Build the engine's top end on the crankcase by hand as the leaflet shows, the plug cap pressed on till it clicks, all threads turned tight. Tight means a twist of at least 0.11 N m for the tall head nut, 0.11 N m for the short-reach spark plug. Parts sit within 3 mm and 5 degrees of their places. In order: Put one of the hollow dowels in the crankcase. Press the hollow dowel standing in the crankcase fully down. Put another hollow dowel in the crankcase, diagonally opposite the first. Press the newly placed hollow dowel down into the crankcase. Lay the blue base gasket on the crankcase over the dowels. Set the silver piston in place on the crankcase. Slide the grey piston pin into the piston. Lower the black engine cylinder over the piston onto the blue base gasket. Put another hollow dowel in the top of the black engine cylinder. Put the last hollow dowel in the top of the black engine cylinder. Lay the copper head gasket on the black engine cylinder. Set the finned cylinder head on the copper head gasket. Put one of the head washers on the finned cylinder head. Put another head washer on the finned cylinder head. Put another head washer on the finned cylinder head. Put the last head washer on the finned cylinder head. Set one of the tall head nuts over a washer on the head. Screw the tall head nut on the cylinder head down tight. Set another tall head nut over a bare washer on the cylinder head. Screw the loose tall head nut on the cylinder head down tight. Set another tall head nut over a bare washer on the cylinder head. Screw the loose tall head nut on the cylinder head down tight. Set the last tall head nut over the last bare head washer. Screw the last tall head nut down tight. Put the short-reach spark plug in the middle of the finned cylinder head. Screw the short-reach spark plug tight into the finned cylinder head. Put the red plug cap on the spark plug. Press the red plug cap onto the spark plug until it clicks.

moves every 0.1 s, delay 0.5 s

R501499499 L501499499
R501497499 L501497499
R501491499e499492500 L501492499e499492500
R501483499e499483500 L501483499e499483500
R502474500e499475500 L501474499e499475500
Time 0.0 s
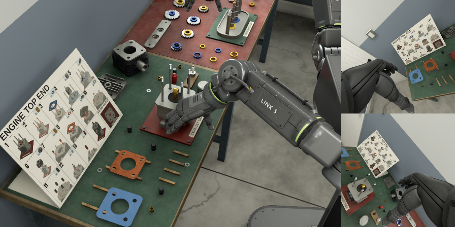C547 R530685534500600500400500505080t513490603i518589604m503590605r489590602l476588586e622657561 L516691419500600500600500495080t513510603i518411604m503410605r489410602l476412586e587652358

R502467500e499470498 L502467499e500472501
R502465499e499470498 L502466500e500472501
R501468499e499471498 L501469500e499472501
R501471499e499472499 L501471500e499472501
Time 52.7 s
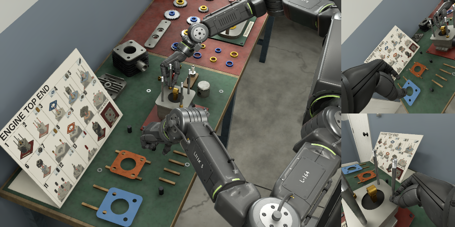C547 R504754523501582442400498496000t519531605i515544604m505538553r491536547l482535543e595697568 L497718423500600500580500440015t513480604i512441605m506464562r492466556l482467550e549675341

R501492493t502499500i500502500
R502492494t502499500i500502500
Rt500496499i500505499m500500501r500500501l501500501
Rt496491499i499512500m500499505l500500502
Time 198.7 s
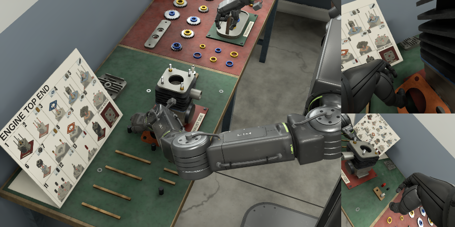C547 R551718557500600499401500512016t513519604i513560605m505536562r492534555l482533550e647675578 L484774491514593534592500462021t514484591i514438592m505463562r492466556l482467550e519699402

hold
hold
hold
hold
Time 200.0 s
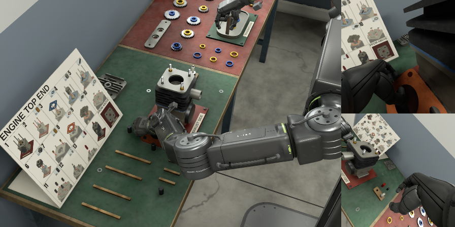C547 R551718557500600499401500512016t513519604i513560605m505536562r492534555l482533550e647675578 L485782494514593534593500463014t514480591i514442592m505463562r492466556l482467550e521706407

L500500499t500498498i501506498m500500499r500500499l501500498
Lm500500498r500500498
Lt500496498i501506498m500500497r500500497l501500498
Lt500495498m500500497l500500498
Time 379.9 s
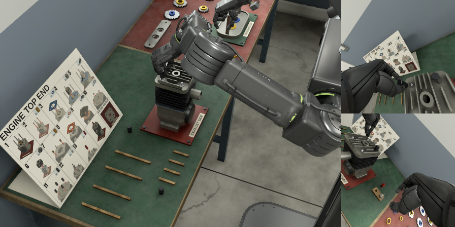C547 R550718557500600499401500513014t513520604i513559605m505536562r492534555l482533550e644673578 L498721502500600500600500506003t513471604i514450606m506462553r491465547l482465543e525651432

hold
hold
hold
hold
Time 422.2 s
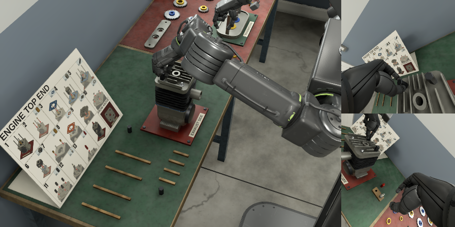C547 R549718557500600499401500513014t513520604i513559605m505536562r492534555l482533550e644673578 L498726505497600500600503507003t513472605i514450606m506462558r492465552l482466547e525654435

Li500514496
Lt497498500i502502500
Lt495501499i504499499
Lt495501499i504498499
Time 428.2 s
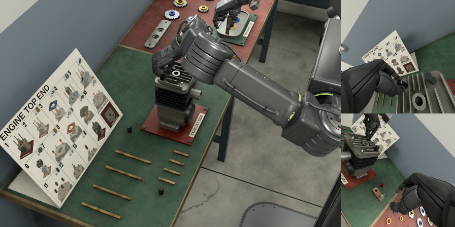C547 R549718557500600499401500513014t513520604i513559605m505536562r492534555l482533550e644673578 L498726505497600499600503507003t511472605i514451606m506462558r492465552l482466547e525654435

Lt495500500i503500500
Lt495502500i503498500
Lt498503499i501497499
Lt504506500i496494500
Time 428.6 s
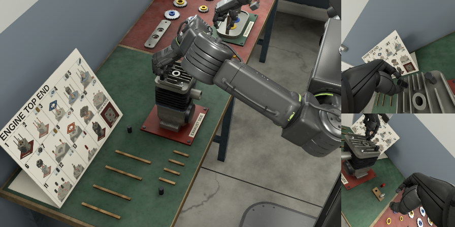C547 R549718557500600500401500513014t513520604i513559605m505536562r492534555l482533550e644673578 L498726505497600499600503507000t507470605i520452606m506462558r492465552l482466547e525654435

Lt510506500i491494500
Lt512505500i489496500
Lt510501500i493500500
Lt505494499i498507499
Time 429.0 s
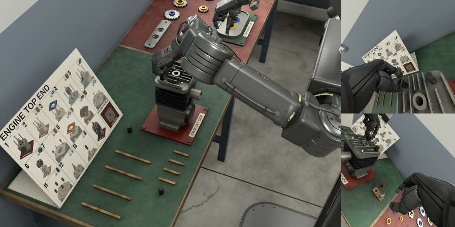C547 R549718557500600500401500513014t513520604i513559605m505536562r492534555l482533550e644673578 L498726505497600499600503507000t502469605i524452606m506462558r492465552l482466547e525654435

Lt501487497i501513497
Lt500485496i502514496
Lt497487496i502513496
hold
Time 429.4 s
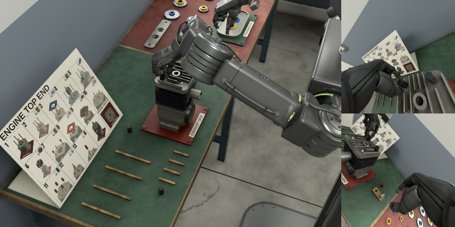C547 R549718557500600500401500513014t513520604i513558605m505536562r492534555l482533550e644673578 L498726504497600499600503507008t510475605i516446606m506462558r492465552l482466547e525654435

Lt498487496i503513496
Lt499486496
Lt499485496i503513495
hold
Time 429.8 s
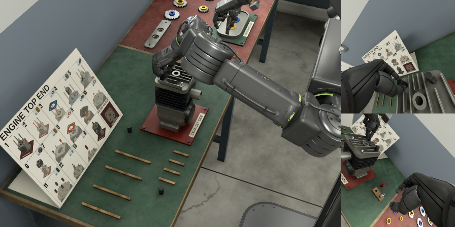C547 R549718557500600499401500513014t513520604i513558605m505536562r492534555l482533550e644673578 L498726505497600499600503507003t514472605i513450606m506462558r492465552l482466547e525654435

Lt500484497i502513496
Li501513496
Li500514496
Lt495498499i504502499
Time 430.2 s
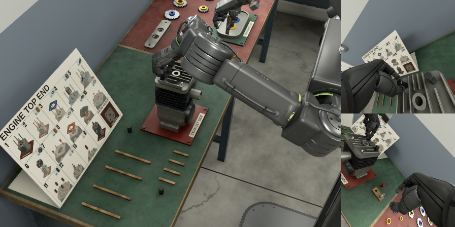C547 R549718557500600499401500513014t513520604i513558605m505536562r492534555l482533550e644673578 L498726505497600499600503507003t511472605i515451606m506462558r492465552l482466547e525654435

Lt493500499i505500499
Lt494501499i503498499
Lt501504500i499496500
Lt508506500i493494500
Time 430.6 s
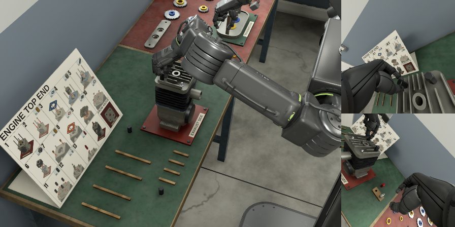C547 R549718557500600500401500513014t513520604i513558605m505536562r492534555l482533550e644673578 L498726505497600499600503507001t508470606i519451606m506462558r492465552l482466547e525654435

Lt512506500i489495500
Lt511503500i491498500
Lt506497499i496504499
Lt502489498i500511498
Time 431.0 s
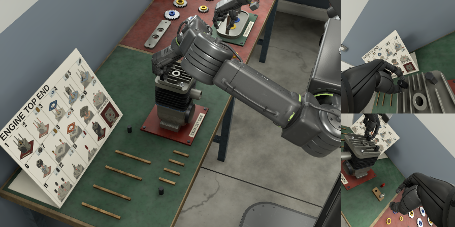C547 R549718557500600500401500513014t513520604i513558605m505536562r492534555l482533550e644673578 L497726505497600499600503507000t502470605i524452606m506462558r492465552l482466547e525654435

Lt500485497i502515497
Lt497486497
Li502513496
Lt498486496
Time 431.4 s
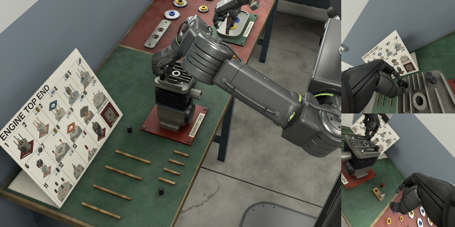C547 R549718557500600500401500513014t513520604i513558605m505536562r492534555l482533550e644673578 L498726505497600499600503507009t513476605i514445606m506462558r492465552l482466547e525654435

Lt500487496i503513495
Lt501486496
Li504513495
Lt502485497i503514496
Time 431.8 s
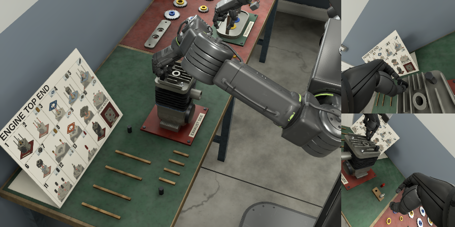C547 R549718557500600500401500513014t513520604i513558605m505536562r492534555l482533550e644673578 L498726504497600499600503507004t514473605i513449606m506462558r492465552l482466547e525654435

hold
Li499514496
Lt496498499i502502499
Lt494500499i504500499
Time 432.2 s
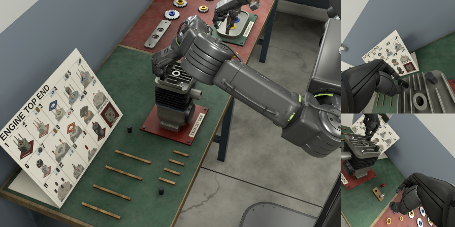C547 R549718557500600500401500513014t513520604i513558605m505536562r492534555l482533550e644673578 L497726504497600499600503507002t509471605i515450606m506462558r492465552l482466547e525654435

Lt494501499i504499499
Lt499503500i501497500
Lt505506500i495494500
Lt510506500i490494500
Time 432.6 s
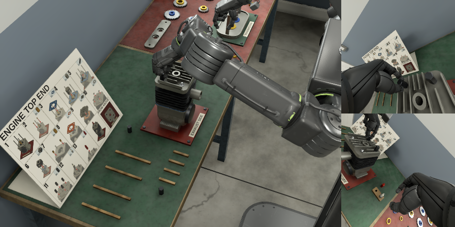C547 R550718557500600499401500513014t513520604i513558605m505536562r492534555l482533550e644673578 L498726505497600499600503507000t508469605i520452607m506462558r492465552l482466547e525654435

Lt512504500i490496500
Lt508499500i494502500
Lt503492499i498509499
Lt500486497i501514497
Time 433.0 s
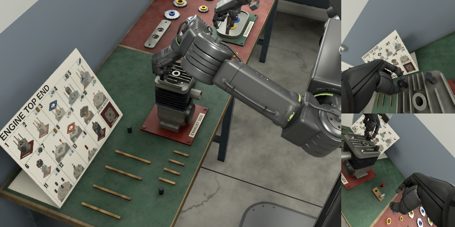C547 R549718557500600499401500513014t513520604i513558605m505536562r492534555l482533550e644673578 L497726505497600499600503507001t502471605i524451606m506462558r492465552l482466547e525654435

Lt497486496i502514496
hold
Lt498487496
Lt499486496i503513495
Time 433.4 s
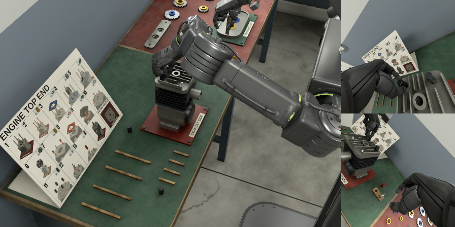C547 R549718557500600500401500513014t513520604i513558605m505536562r492534555l482533550e644673578 L498726505497600499600503507009t514476605i513446606m506462558r492466552l482466547e525654435

L501500499
Lt501486497i503513496
Lt502486497i503513496
Lt502486497
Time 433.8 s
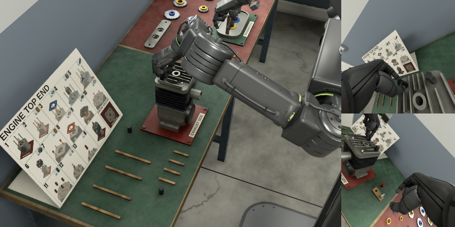C547 R549718557500600500401500513014t513520604i513558605m505536562r492534555l482533550e644673578 L498726505497600499600503507004t513473605i513450606m506462558r492466552l482466547e525654435

Li501514495
Lt505490498i500512496
Lt502494499i500508497
Lt497499500i503502499
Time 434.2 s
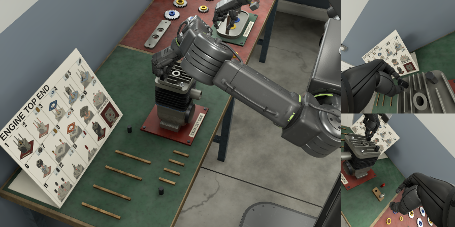C547 R549718557500600500401500513014t513520604i513558605m505536562r492534555l482533550e644673578 L497726504497600499600503507001t508470604i515450606m506462558r492466552l482466547e525654435

Lt494502500i504499500
Lt497503500i502497500
Lt502505500i497495500
Lt508506500i493494500
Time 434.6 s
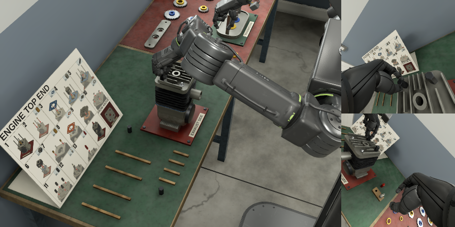C547 R549718557500600499401500513014t513520604i513558605m505536562r492534555l482533550e644673578 L498726504497600499600503507000t506468605i520452606m506462558r492466552l482466547e525654435

Lt510505500i491496500
Lt500500501i501501500
Lt503501500i498500500m500501503r500500502l500500501
Lt504502499i497499499m500501504
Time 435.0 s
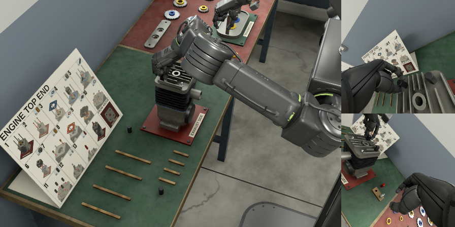C547 R549718557500600499401500513014t513520604i513558605m505536562r492534555l482533550e644673578 L498726505497600499600503507001t501470605i524451606m506462558r492466552l482466547e525654435

Lt505502499r500501503l500501503
Lt504502499r500500502l500500501
L501499498500510500500i498499500l500501501
L501499499499522500500t501501500r500500501
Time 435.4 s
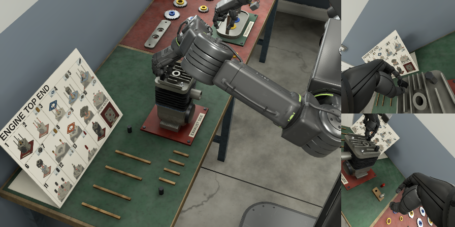C547 R549718557500600500401500513014t513520604i513558605m506536562r492534555l482533550e644673578 L498726504497600500600503507008t509475605i517446606m506462558r492466552l482466547e525654435

L501499499499533500500
L501499498499538500500e486507468
L501499498499539500500t499500500
L500500498500539500500
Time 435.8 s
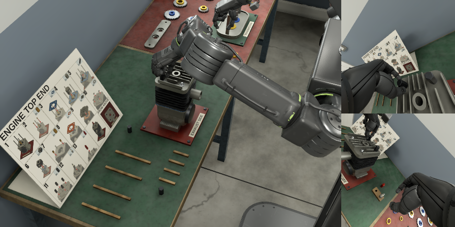C547 R549718557500600499401500513014t513520604i513558605m505537562r492534555l482533550e644673578 L498726505497600499600503507009t512476604i514445605m506463562r492466555l482466550e525654435

L500500498500530500500
hold
L501499499
hold
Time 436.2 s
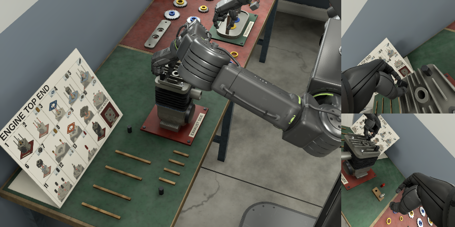C547 R549718557500600499401500513014t513520604i513558605m505537562r492534555l482533550e644673578 L498726505497600499597503477010t513477604i513445605m506463562r492466556l482467550e523654428

hold
hold
L500499499501500499500t500503500i500497500
L499499499501501497500
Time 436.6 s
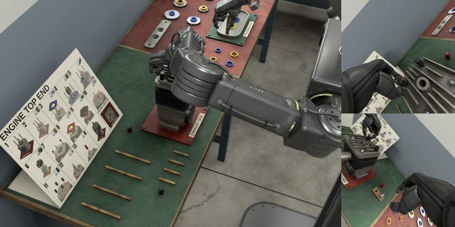C547 R549718557500600500401500513014t513520604i513558605m505537562r492534555l482533550e644674578 L498726504497600499583502444010t512477604i513445605m506463562r492466556l482467550e519656420

hold
hold
hold
hold
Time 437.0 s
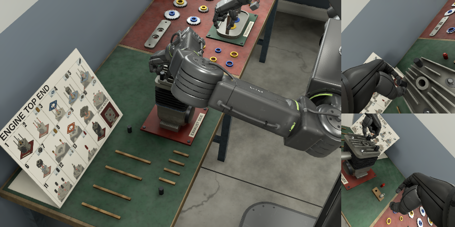C547 R549718557500600499401500513014t513520604i513558605m505537562r492534555l482533550e644674578 L498726505497600499582502443010t512477604i513445605m506463562r492466556l482467550e519656419

Lt500497500i500502500
Lt500495500i500504500
Lt500495500i500504500
Lt500496500i500504500
